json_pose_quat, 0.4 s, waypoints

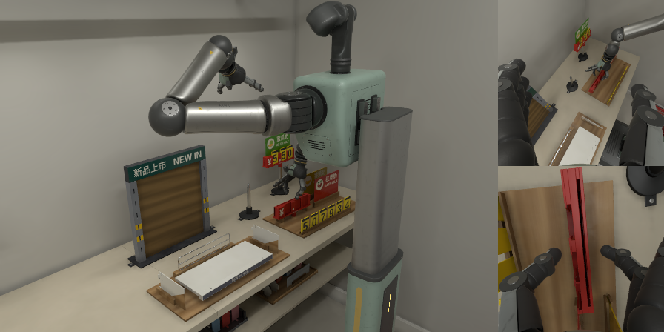R 445 -308 123, 8 32 -95, 99 -14 4, 50, tips 0 -34 145, 23 100 132, 0 33 146, -23 101 131. L 416 71 682, 37 -77 -52, -92 -40 -6, 126, tips 0 76 145, 23 -74 147, 0 -74 147, -23 -74 147. Base. Camera -582 1177 898, 62 -71 -33, -76 -65 -2
{"right": {"position": [0.445, -0.308, 0.123], "rotation": [0.093, -0.742, -0.650, -0.137], "gripper": 0.050, "thumb": [0.000, -0.034, 0.145], "index": [0.023, 0.100, 0.132], "middle": [0.000, 0.033, 0.146], "ring": [-0.023, 0.101, 0.131]}, "left": {"position": [0.416, 0.071, 0.682], "rotation": [0.246, 0.722, -0.490, 0.422], "gripper": 0.126, "thumb": [0.000, 0.076, 0.145], "index": [0.023, -0.074, 0.147], "middle": [0.000, -0.074, 0.147], "ring": [-0.023, -0.074, 0.147]}, "base": [0.000, 0.000, 0.000]}

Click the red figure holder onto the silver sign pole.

{"right": {"position": [0.444, -0.308, 0.108], "rotation": [0.093, -0.743, -0.649, -0.136], "thumb": [0.000, -0.033, 0.145], "index": [0.023, 0.104, 0.128], "middle": [0.000, 0.032, 0.146], "ring": [-0.023, 0.102, 0.129]}}
